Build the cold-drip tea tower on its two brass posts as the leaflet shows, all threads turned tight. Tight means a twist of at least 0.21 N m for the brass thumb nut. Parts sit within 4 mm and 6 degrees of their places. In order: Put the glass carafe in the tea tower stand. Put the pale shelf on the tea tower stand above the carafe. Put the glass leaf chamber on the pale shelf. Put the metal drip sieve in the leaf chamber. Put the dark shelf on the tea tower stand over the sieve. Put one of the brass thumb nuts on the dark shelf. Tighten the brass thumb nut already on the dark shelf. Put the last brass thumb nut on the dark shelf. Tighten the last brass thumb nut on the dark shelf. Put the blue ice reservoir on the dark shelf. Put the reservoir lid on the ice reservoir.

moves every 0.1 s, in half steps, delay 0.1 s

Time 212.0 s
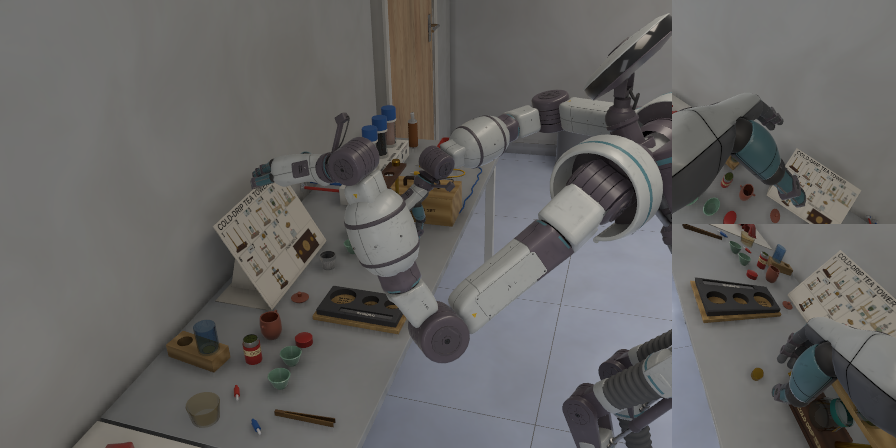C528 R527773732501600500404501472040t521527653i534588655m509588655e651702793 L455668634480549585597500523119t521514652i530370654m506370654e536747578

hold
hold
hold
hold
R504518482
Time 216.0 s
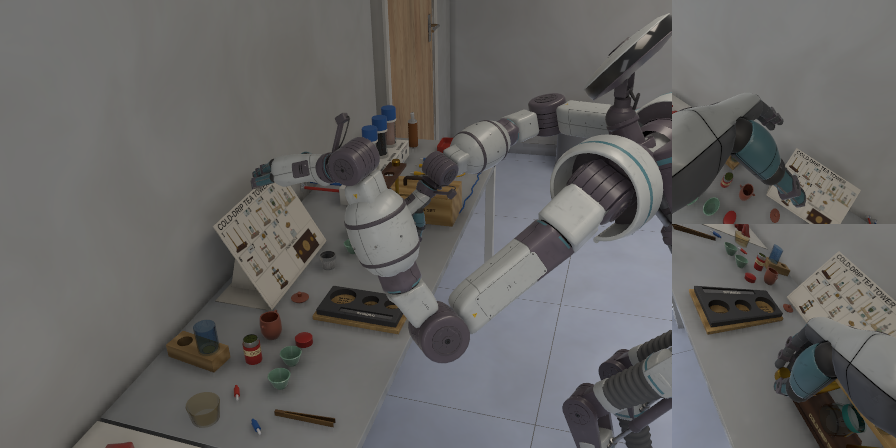C528 R529765723500600500402500481017t521538653i535575655m508576654e649699793 L455667634480549585597500523119t521514652i530370654m506370654e536747578

R504382506501518498500e501432507
R501384512501518498500e500434504
R498384514501518498500e499434502
R496386522500518500500e500434500
R493386530500518500500e501430498
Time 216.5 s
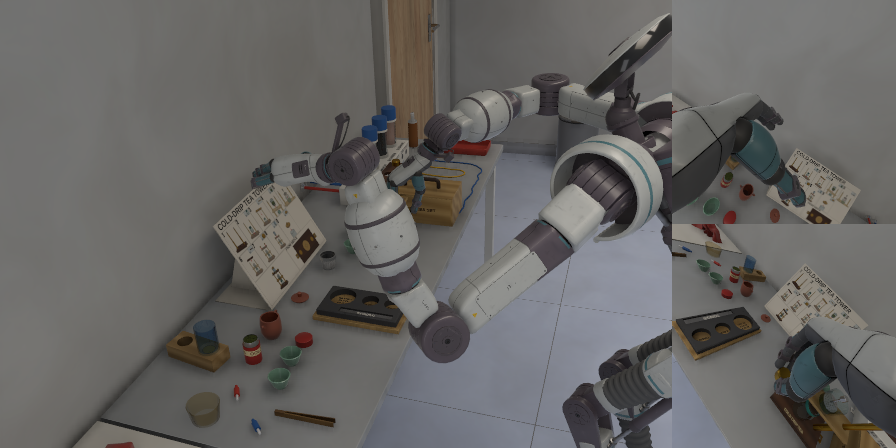C528 R529735726500600500400500497017t521538653i535575655m508576654e650683794 L455667634480549585597500523119t521514652i530370654m506370654e536747578

R488394545500518500500
R480406561501518498500
R470432581501520498500
R464460596500524500500e503478499
R461496601500532500500e499488497
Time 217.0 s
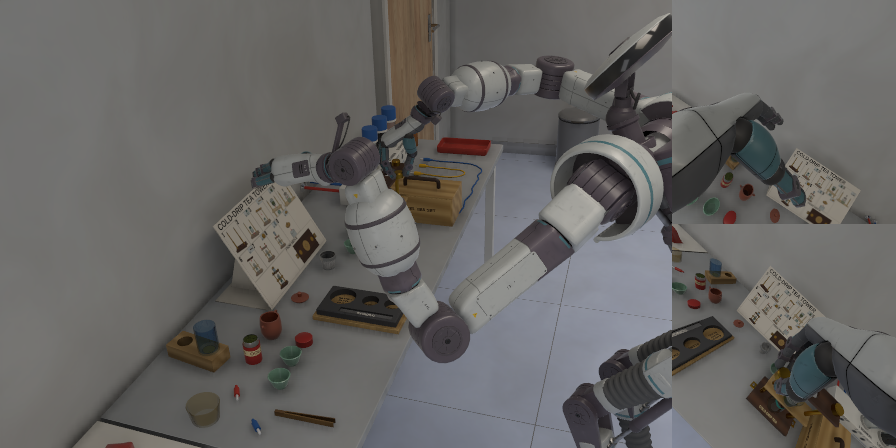C528 R523715743500600500401501515017t521538653i535575655m508576654e651672794 L455667634480549585597500523119t521514652i530370654m506370654e536747578

R463522597500536500500t501515496i498491497m500493497e493504497
R470538577502532501500e491510496
R479542554502524501500 L500504500
R488518525
R498512508502504501500
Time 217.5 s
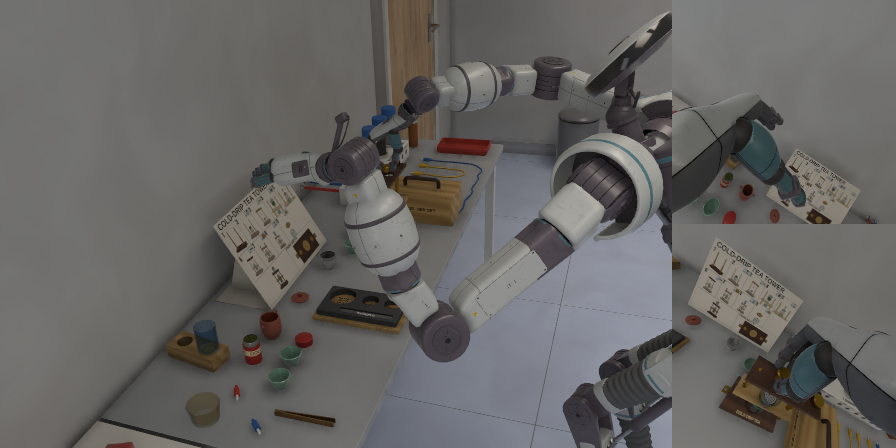C528 R516721760500600499407501537017t521538653i534575655m509576654e649673793 L455667634480549585597500523119t521514652i530370654m506370654e536746578

hold
hold
hold
hold
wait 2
R491502478
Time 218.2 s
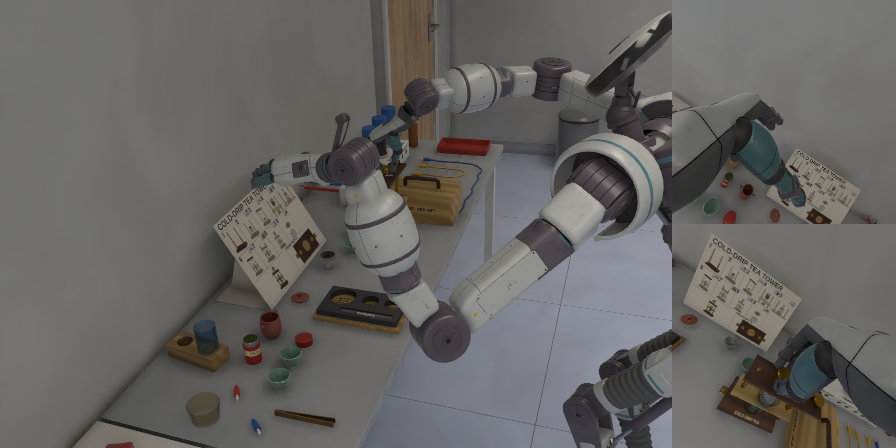C528 R516722760500600500407500537017t521537653i534574655m509576654e649673793 L455667634480549585597500523119t521514652i530370654m506370654e536746578

R482504458
R477508449
R479510459
R490514475
R497516492
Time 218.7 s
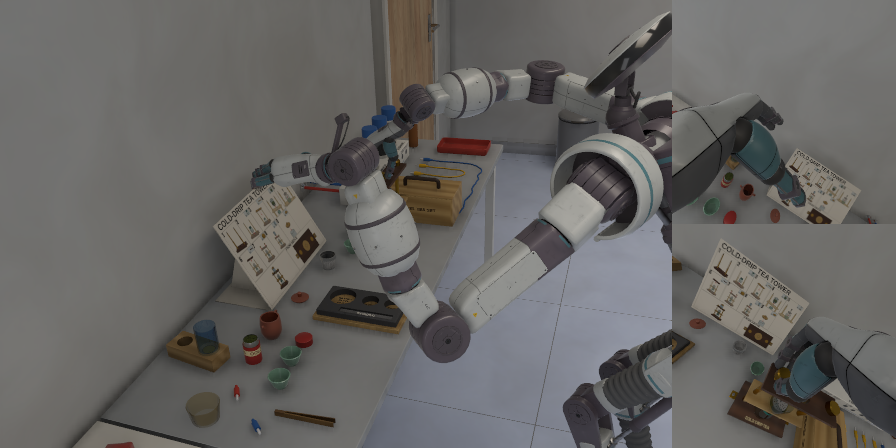C528 R512723751500600500407500537017t521537653i534574655m509576654e643674790 L455667634480549585597500523119t521514652i530370654m506370654e536746578

hold
hold
hold
hold
R500502500500504500500e498494499
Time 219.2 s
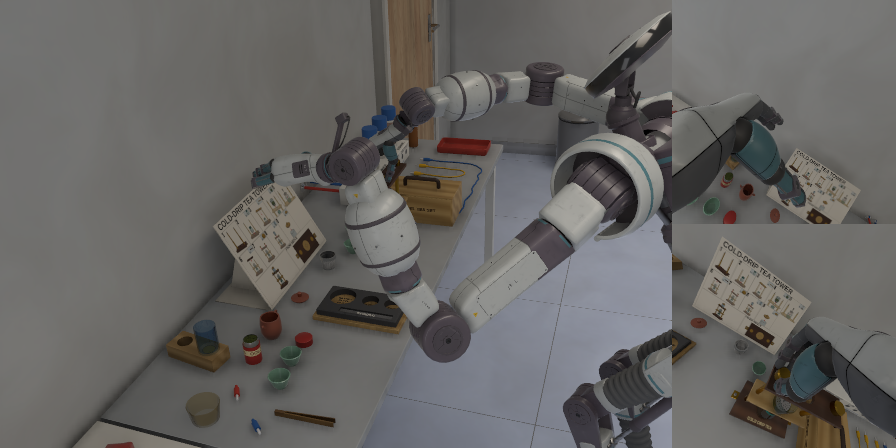C528 R512725751500600500407500537017t521537654i534574655m509576654e643676789 L455667634480549585597500523119t521514652i530370654m506370654e536746578

R502504501500510500500e496494498
R500506500500518500500e490490493
R500502500500530500500
R500502500500560500500
R500504500501590498500e438484453
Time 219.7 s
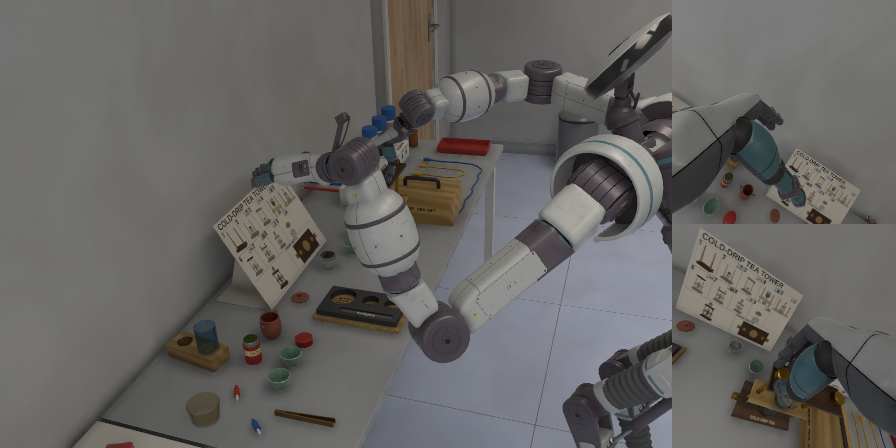C528 R513726750500600499419500559017t521537654i534574655m509576654e639673787 L455667634480549585597500523119t521514652i530370654m506370654e536747578

R498504499501610498500e417480432
R498502499502616496500
R500502500502618496500e405482406
R500504500502616496500t503516496i497492497m500494498e411484403
R498502499504616497500e417492399
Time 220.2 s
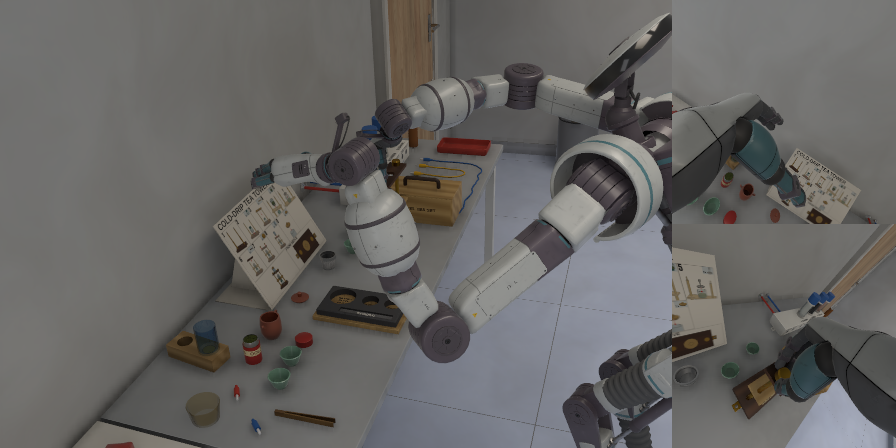C528 R512726751499600498505502600017t520537654i534574654m509576654e618669767 L455667634480549585597500523119t521514652i530370654m506370654e536746578

R501504498502612496500e420478393
R501504498502604496500e431452388 Le500500500
R501504498502594496500e441446386 Le500498500
R501502498501582498500e450460395
R498502499500550500500
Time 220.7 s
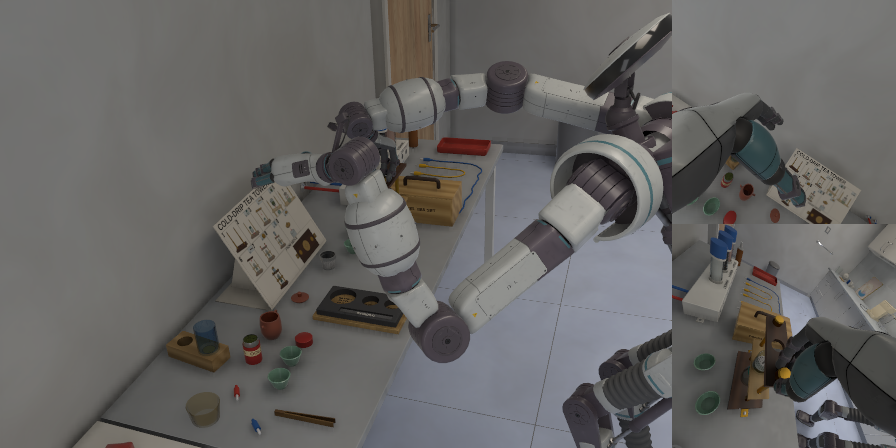C528 R513726751500600500580500560018t521537654i533574654m509576654e603660741 L455667634480549585597500523119t521514652i530370654m506370654e536747578

hold
R500502500498502499500
hold
hold
R498500499500496500500t502511497i499494498m500496498
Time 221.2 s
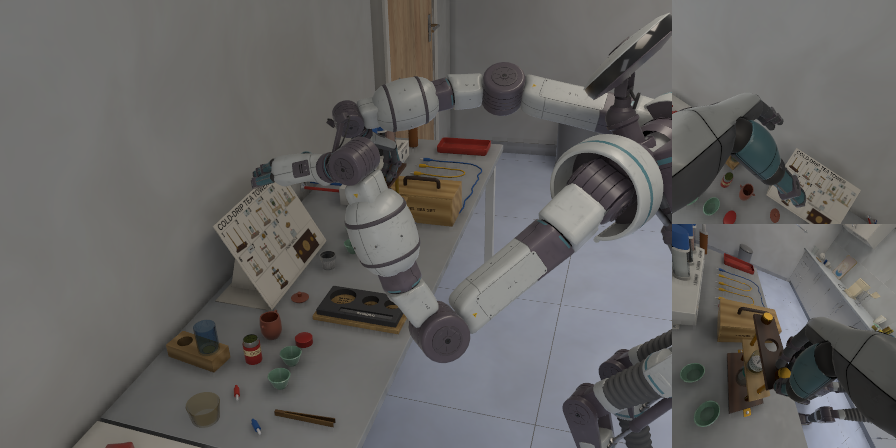C528 R513726751500600500585500553018t521537654i533575654m509576654e601661738 L455667634480549585597500523119t521514652i530370654m506370654e536747578

R498500499500488500500t500503499i500498499m500499499
R499498502500472500500t500499500i500501500m500501500e514492527
R499498502500450500500e528494553
R499500502498422499500t500499500e544510585
R497498501497398501500t500499500i500501500m500501500e561520609
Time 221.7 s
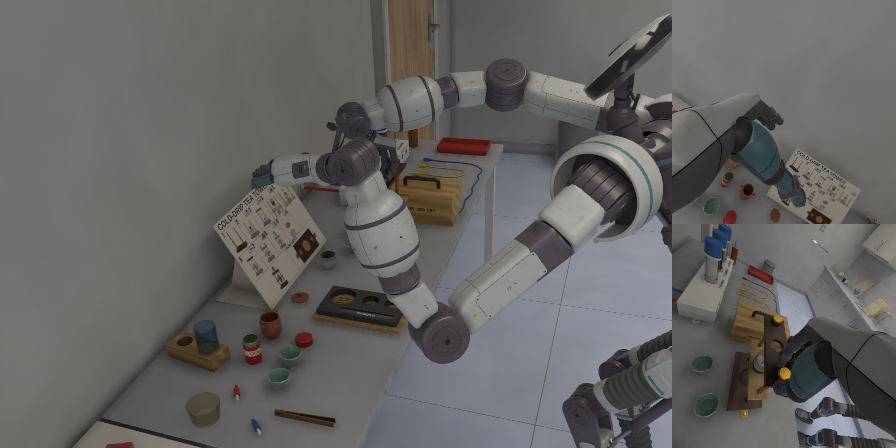C528 R512725751501600500561499579022t521535654i533576655m509579655e606660748 L455667634480549585597500523119t521514652i530370654m506370654e536746578

R500502500499388502500t500496500i500503500m500502500e573514612
R500498500498384504500t500494500i500508500m500507500
R502500496499384502500t500493499i500508500m500508499e584500599
R502498496497384501500t500497499m500505500
R502502496497384501500
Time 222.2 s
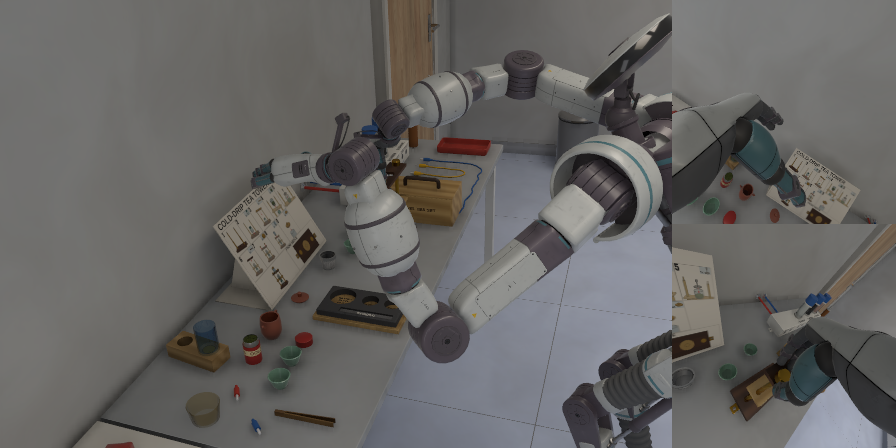C528 R512725750501600501476499597035t521529653i533584654m509585654e621661769 L455667634480549585597500523119t521514652i530370654m506370654e536747578

R502504501497386501500t500502500e591522583
R503504499496392503500
R503500499495398502500e570534558
R503502499496406500500
R499502502497416501500e541532530
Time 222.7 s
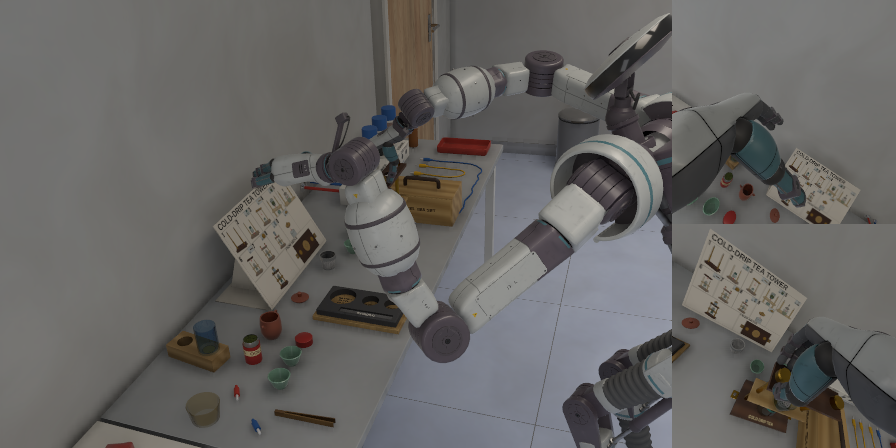C528 R512725750501600501404501529035t521530653i533585655m509586655e643668789 L455667634480549585597500523119t521514652i530370654m506370654e536747578

R500506500497422501500
R500502500496424500500
R500502500496424500500
R499502502496426500500
R499502502496424498500
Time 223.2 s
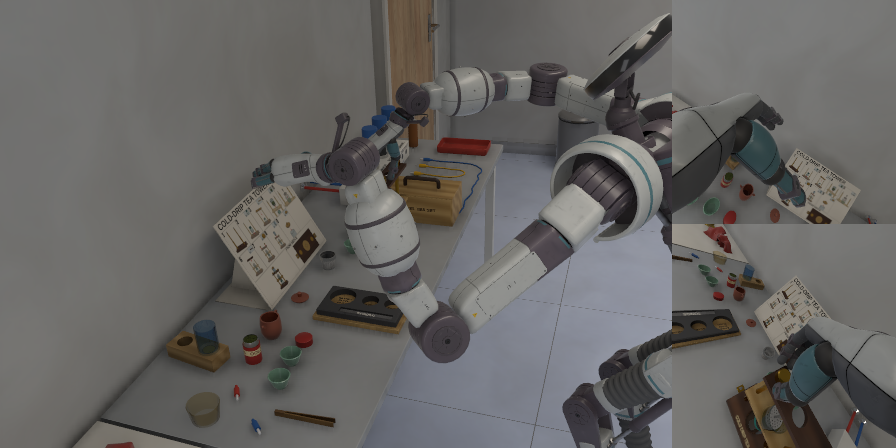C528 R513725750500600501407500462035t521530653i533585655m509586655e645680791 L455667634480549585597500523119t521514652i530370654m506370654e536747578

R498502499496420498500
R499502497498418499500
R499502497498442499500
R499502497499472497500
hold
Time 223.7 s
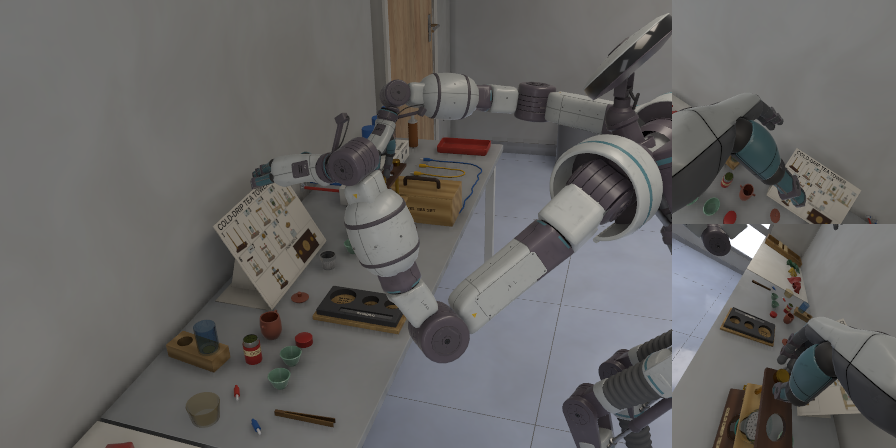C528 R513725750499600500440500420035t521530653i533585655m509586655e635689785 L455668634480549585597500523119t521514652i530370654m506370654e536747578

hold
hold
hold
hold
hold
R500502500
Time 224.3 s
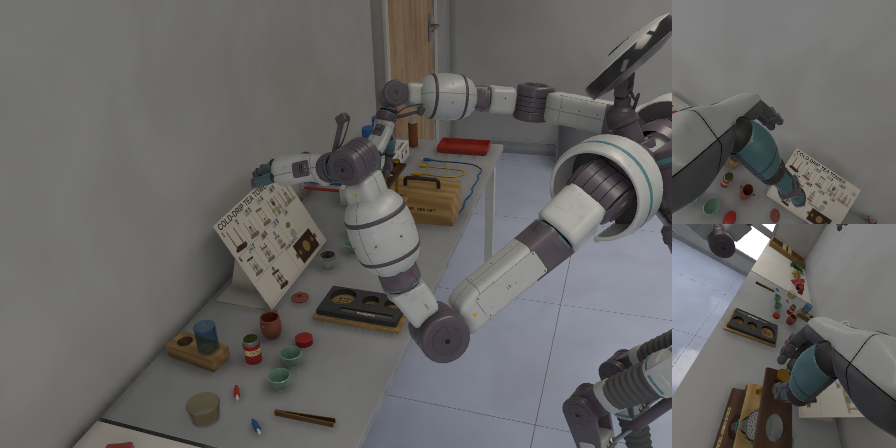C528 R513726750500600500440500420035t521530653i533585655m509586655e635688784 L455667634480549585597500523119t521514652i530370654m506370654e536747578

hold
hold
hold
R502502501500504500500t500502500i500498500m500497500
R501502503500508500500t500505500i500495500m500495500
R503502504500510500500m500495500
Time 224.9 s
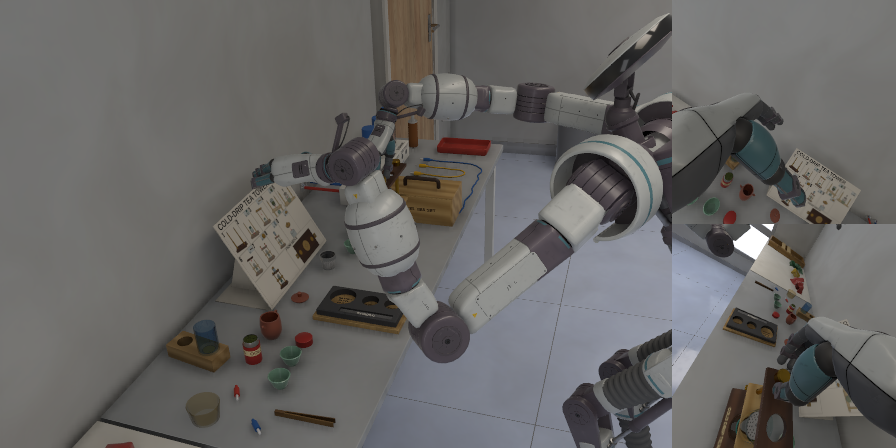C528 R513726750500600500439500421033t521531653i533584655m509585655e635689784 L455667634480549585597500523119t521514652i530370654m506370654e536747578

R501502503500512500500t500504500i500495500m500495500
R502502501500518500500t500499500i500495500m500495500
R500502500500528500500i500495500m500495500
R500500500500548500500i500495500m500495500e533476524
R500500500500566500500i500495500m500500499
